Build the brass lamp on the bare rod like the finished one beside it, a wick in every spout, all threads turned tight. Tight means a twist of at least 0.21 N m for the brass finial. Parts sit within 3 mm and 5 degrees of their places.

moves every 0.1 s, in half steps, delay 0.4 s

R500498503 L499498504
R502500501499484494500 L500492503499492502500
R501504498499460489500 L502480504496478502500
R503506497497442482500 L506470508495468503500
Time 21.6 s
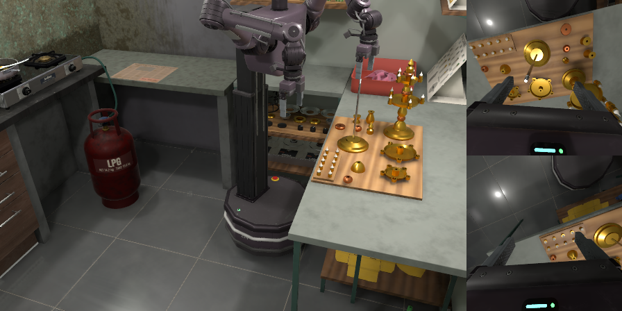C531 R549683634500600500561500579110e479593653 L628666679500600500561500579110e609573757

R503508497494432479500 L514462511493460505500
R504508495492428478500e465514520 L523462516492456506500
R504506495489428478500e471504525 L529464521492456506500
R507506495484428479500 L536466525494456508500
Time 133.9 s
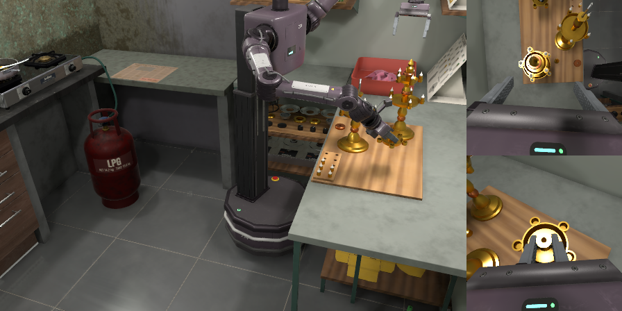C531 R647709623571567522530500405025e526654630 L681638710483593469411500546110e639583790

R480406569501486498500
R481406567500486500500
R481408564500486500500
R483412561502488501500
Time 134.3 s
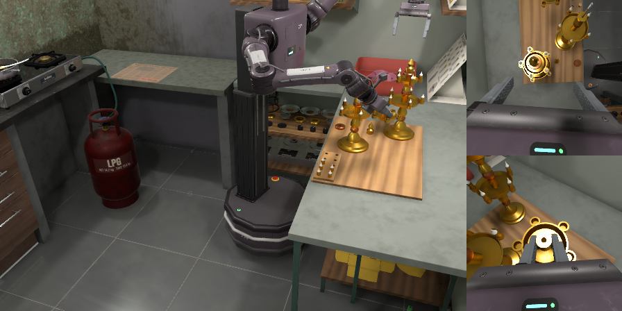C531 R643689637568567529540499408025e521648628 L681638710483593469411500546110e639583790

R486428548502490501500
R490448534501492498500
R493472518
hold
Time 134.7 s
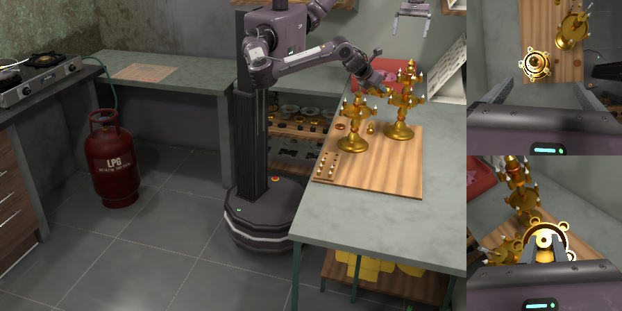C531 R638669651565567536549500413025e520642627 L681638710483593469411500546110e639583790

R499498502500500500500
hold
R496498505
R485496519
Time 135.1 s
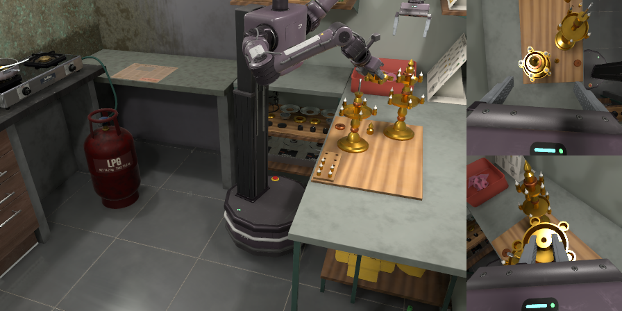C531 R637660657563567539553500415025e522638627 L681638710483593469411500546110e639584790

R471494535
R457492555
R448492566
R456500557500498500500
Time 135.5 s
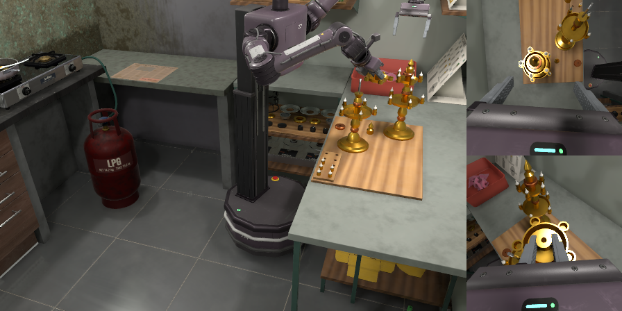C531 R637660658563567539552500415025e522638627 L681638710483593469411500546110e639584790

R470508540
R485516519
R496520505
R499520502
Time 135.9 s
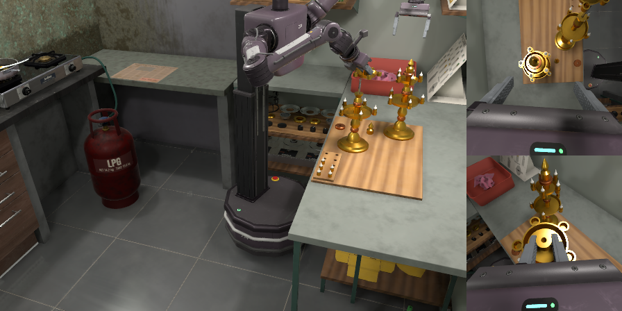C531 R627659669563567539552500415025e516639627 L680638710483593469411500546110e639583790

R497518503
hold
hold
R497498500
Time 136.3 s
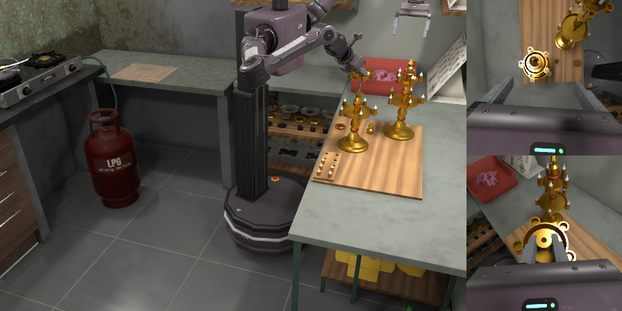C531 R625664673563567540553500415025e513640627 L681638710483593469411500546110e639584790

hold
hold
hold
R499512502
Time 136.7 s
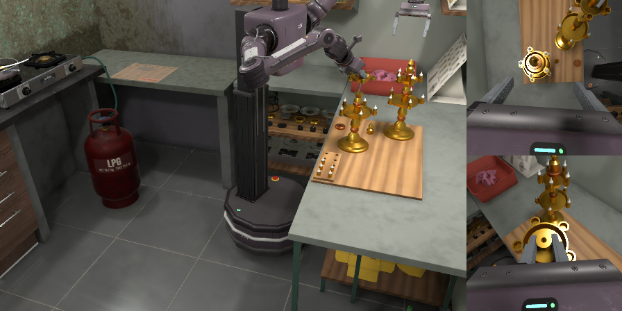C531 R625666673563567539553500415025e512641627 L681638710483593469411500546110e639584790

R499530502
R497544503
R497548503
R497540500
R499526502500500500513
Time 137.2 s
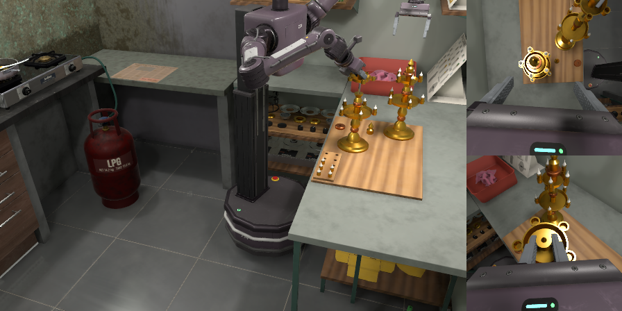C531 R625667673563567539553500415025e512642627 L681638710483593469411500546110e639584790

R499514502
R497506503
R497502503
hold
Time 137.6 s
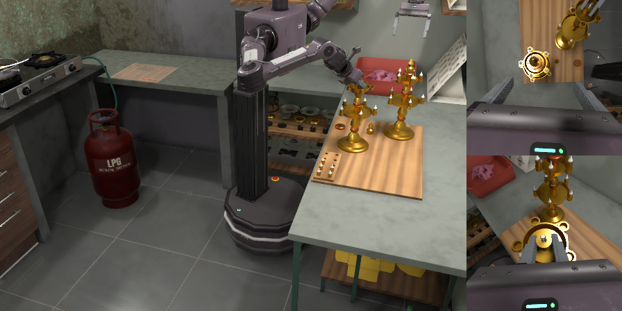C531 R625677673563567540553500415025e510645628 L681638710483593469411500546110e639584790

hold
hold
hold
hold
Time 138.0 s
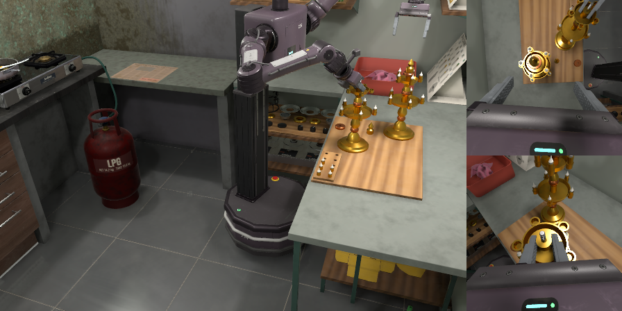C531 R625679673563567539553500415025e510646628 L681638710483593469411500546110e639584790

R484484492
R467468483500500500507
R449458476498498499500
R437456476498492499510
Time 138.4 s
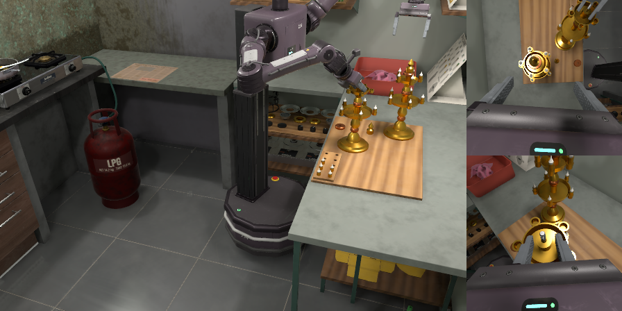C531 R625679673563567539553500415038e510646628 L681638710483593469411500546110e639584790

R429474485500486500500
R428500500502482501509
R431532518500480500500
R438556534500478500500
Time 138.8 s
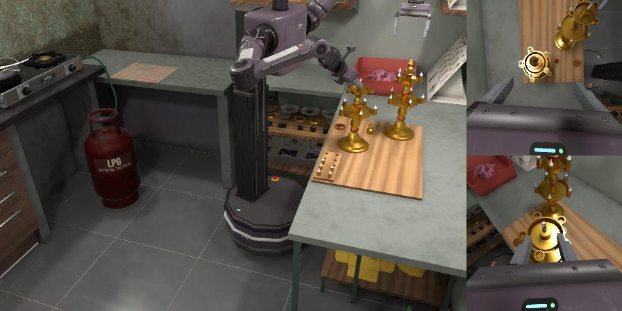C531 R617672669563567540554499416052e503643628 L681638710483593469411500546110e639584790

R452576549500482500500
R467584556500488500500
R482590560
R495590563
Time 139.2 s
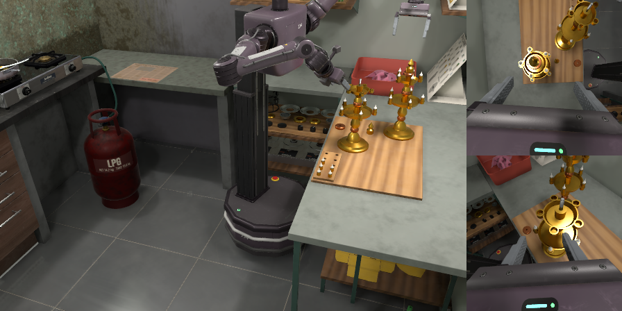C531 R602675670557567548565499424064e489640632 L680638710483593469411500546110e639584790

R506588565500504500500e529528490
R515586564500508500500e539542491
R523584563500512500500e548556493
R530584564500514500500
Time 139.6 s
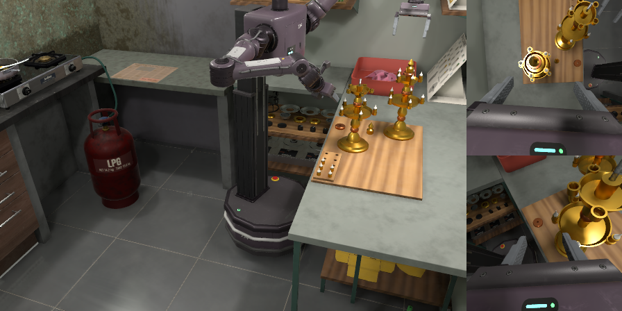C531 R596694682553567552571500429064e484642635 L680638710483593469411500546110e639584790

R540580562500514500500
R546574561498514499500
R553568559498514499500
R555562556500512500500
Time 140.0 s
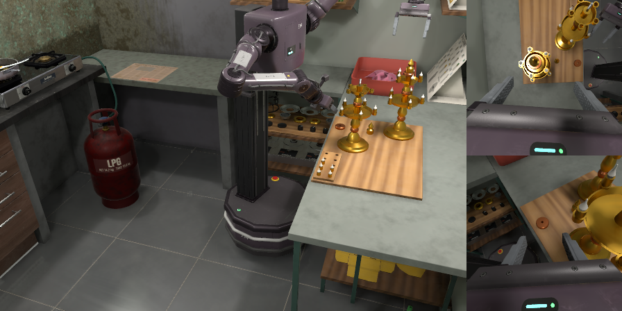C531 R600714696556567549566500425064e492651633 L681638710483593469411500546110e639584790

R548546545
R537530531
R519514515498502499500
hold
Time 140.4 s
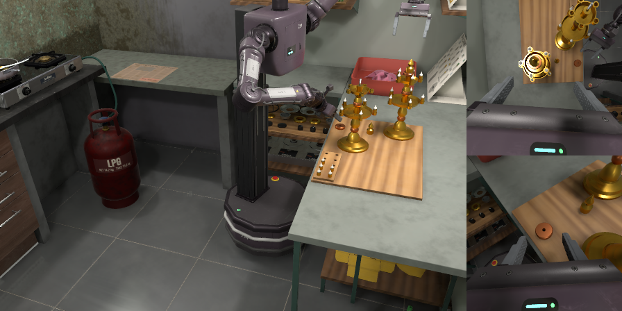C531 R611730709560567544558500419064e506668635 L681638710483593469411500546110e639584790

hold
R498498499
R500500500
R506514502
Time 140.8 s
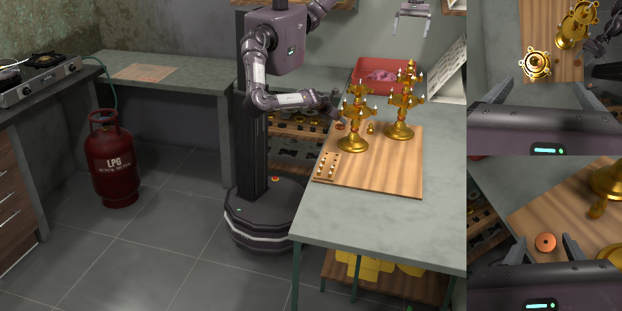C531 R618736715561567542556500417064e515676639 L681638710483593469411500546110e639583790

R508528506
R508532506
R506528505500500500460
R505518504500500500460
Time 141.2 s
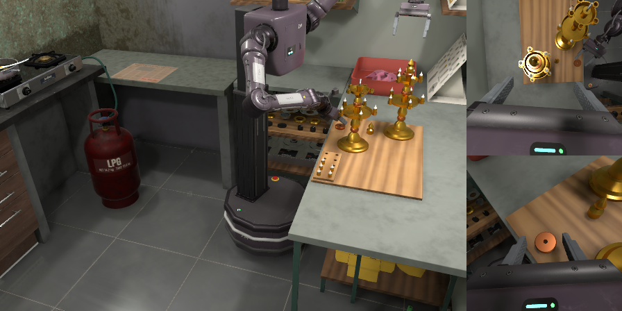C531 R618736714562567542556500417064e515676639 L681638710483593468411500546110e639583790

R503508503500500500460
R499502502
R497500500500500500460
R497500500500500500490
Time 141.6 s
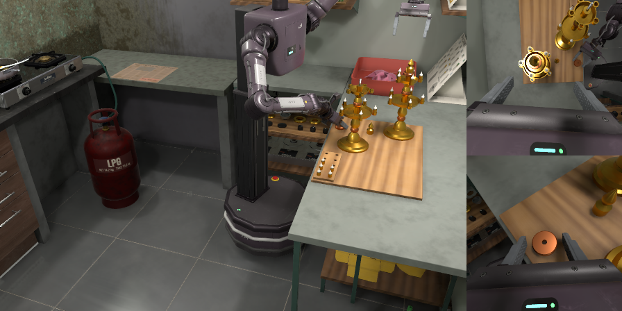C531 R620743715562567542556500417064e517680641 L681638710483593469411500546110e639584790

R497500500500500500490
R497500500500500500490
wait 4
R494484501
R490462502500498500500
R483434504500496500500
R472416503500494500500
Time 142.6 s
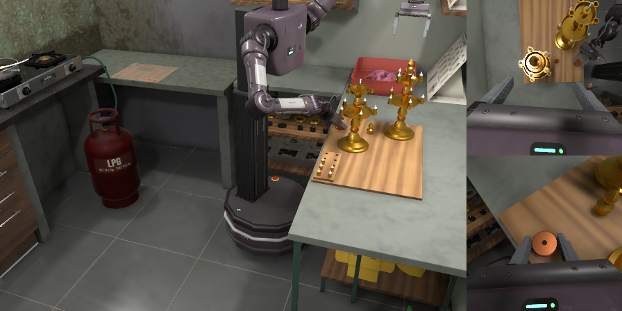C531 R620744716562567542556500417047e518680642 L681638710483593468411500546110e639584790

R472402500
R477398494500496500500
R486394486500496500500e502446473
R495394478e506444474
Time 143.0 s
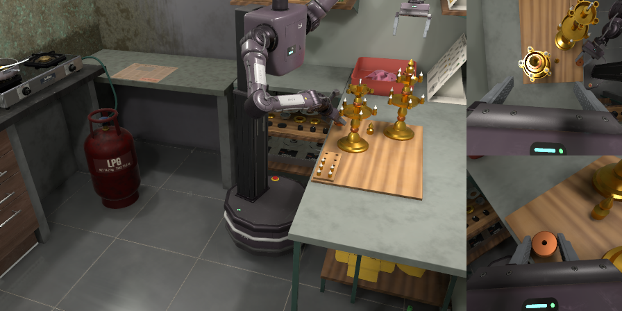C531 R618736716561567543558500418047e517677639 L681638710483593468411500546110e639584790

R503396471e509444476
R508398465500502500500
R510398459500504500500
R510402454501504498500
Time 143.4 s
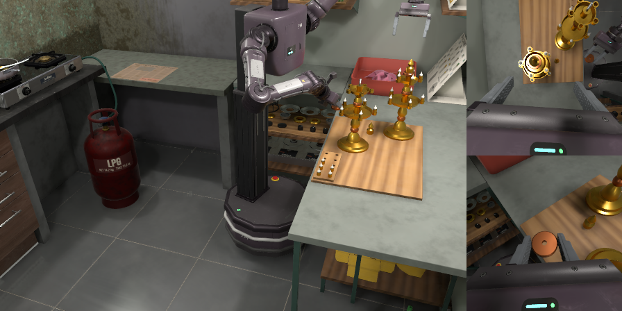C531 R613714714559567545560500420047e514667634 L681638710483593468411500546110e639583790

R509404448501504498500
R507408444500504500500
R500412443
R493418445500502500500
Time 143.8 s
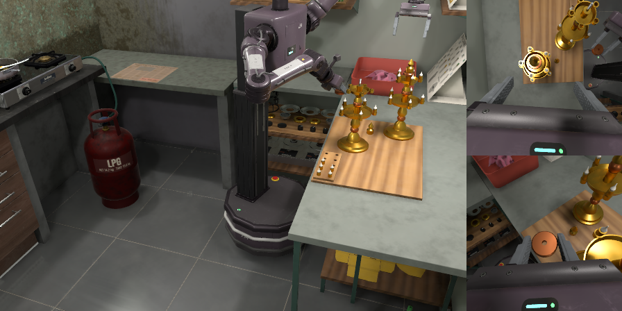C531 R614693706560567544559500419047e516655630 L681638710483593469411500546110e639583790

R490434455
R490456468
R494478485
hold
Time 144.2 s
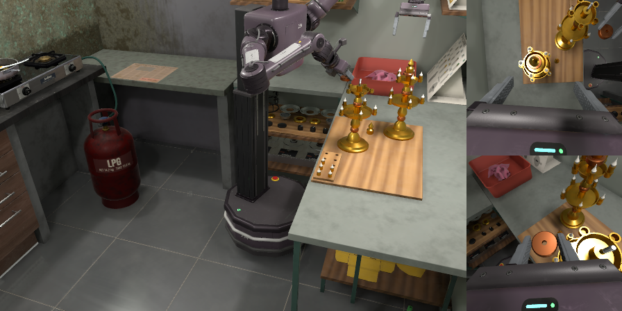C531 R616673694561567542557500418047e512645628 L681638710483593469411500546110e639583790

hold
hold
hold
R496498502
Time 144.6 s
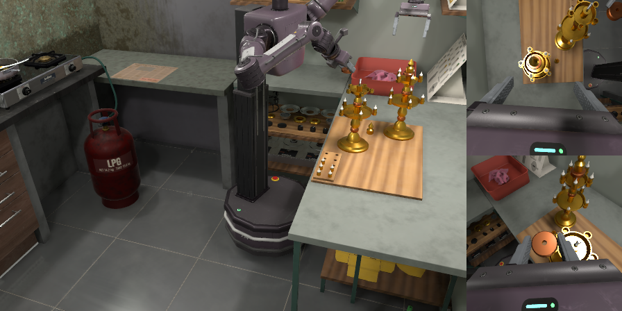C531 R614662686561567542557500418047e509641628 L680638710483593469411500546110e639583790

R494496492
R489494478
R486498473
R488506477
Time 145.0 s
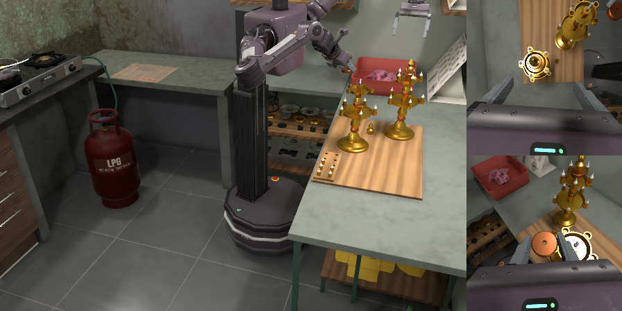C531 R614662687561567542557500418047e509641628 L681638710483593469411500546110e639583790

R492512488
R497516497
R499518502
R499518502
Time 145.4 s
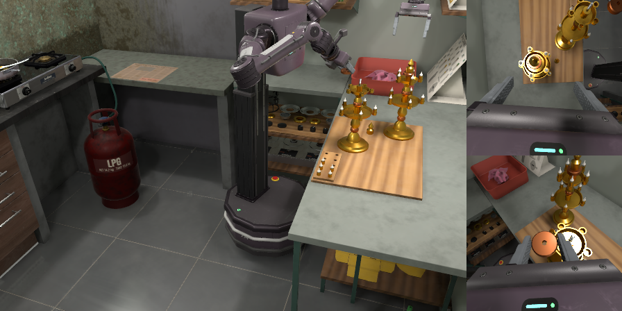C531 R612662682561567542557500418047e505641628 L681638710483593469411500546110e639583790

R499512502
R497504503
hold
hold
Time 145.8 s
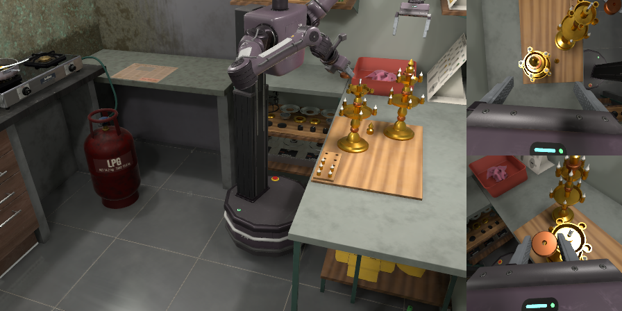C531 R612666681561567542557500418047e502642629 L681638710483593469411500546110e639583790

hold
R499508502
R499518502
R499520502
R497516503500500500513
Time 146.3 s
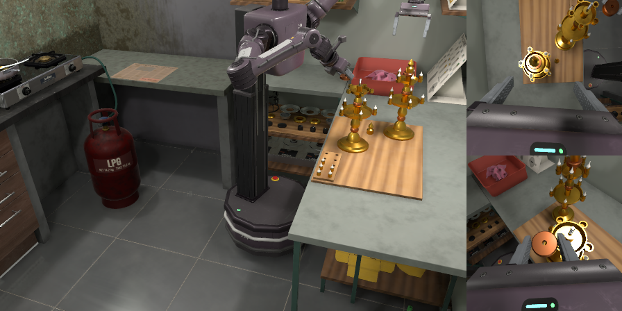C531 R612668681561567542557500418047e502642629 L681638710483593469411500546110e639583790

R497510503
R499506502
hold
hold
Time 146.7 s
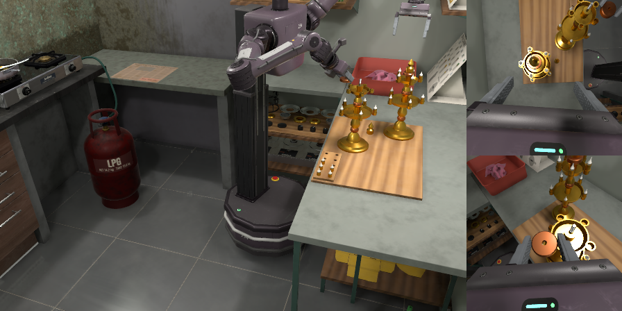C531 R612671681561567542557500418047e501643629 L681638710483593469411500546110e639583790

hold
hold
hold
hold
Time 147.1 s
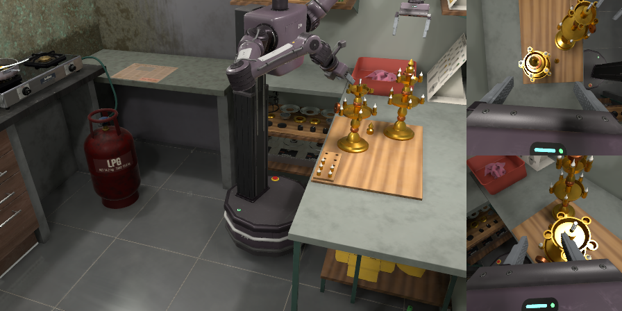C531 R612673681561567542557500418060e500644629 L681638710483593469411500546110e639583790

hold
hold
hold
hold
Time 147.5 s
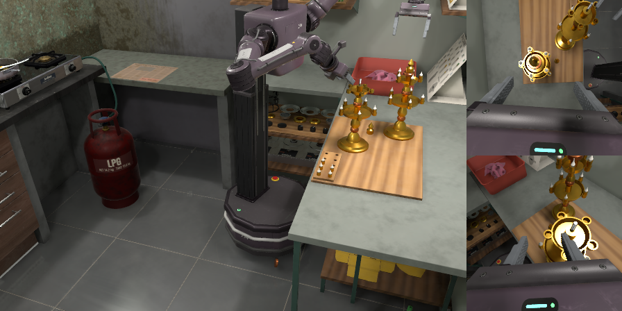C531 R612673681561567542557500418060e500644629 L681638710483593469411500546110e639583790

hold
hold
hold
hold
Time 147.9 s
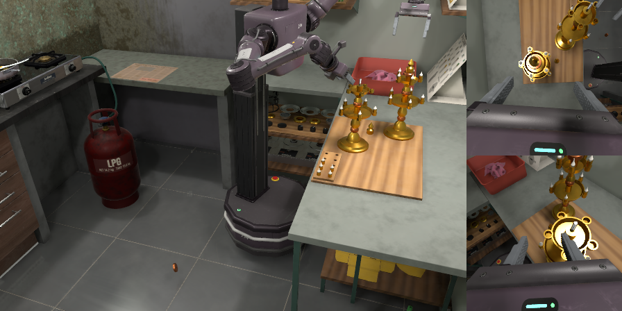C531 R612673681561567542557500418060e500644629 L681638710483593469411500546110e639583790

hold
hold
R487490494
R473482486500500500503
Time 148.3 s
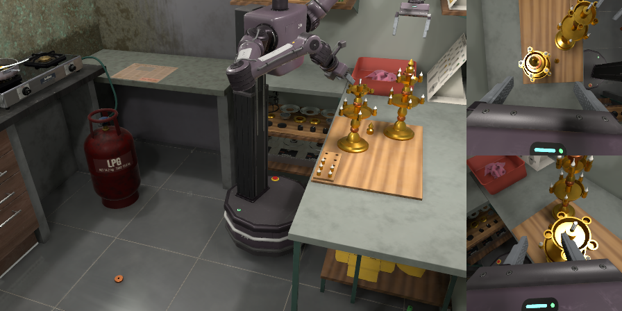C531 R612673681561567542557500418060e500644629 L681638710483593469411500546110e639583790

R456490472499500502500
R441504459496500505504
R430524450496502507500
R425536446495502509500
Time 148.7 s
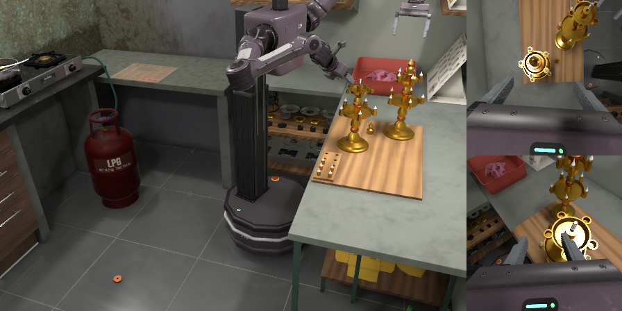C531 R611672680561567542557500418060e499643629 L681638710483593469411500546110e639583790

R424544445495504509500
R424548448495504509500
R424550448494504508500
R424550448494506508500e452474546
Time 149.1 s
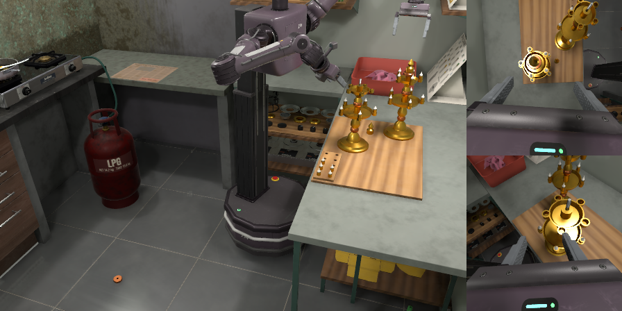C531 R599673672559570540556500417064e484639634 L680638710483593468411500546110e639583790

R426550449495506509500e463478539
R426548449495506509500
R424550448495508509500
R424548448495508509500
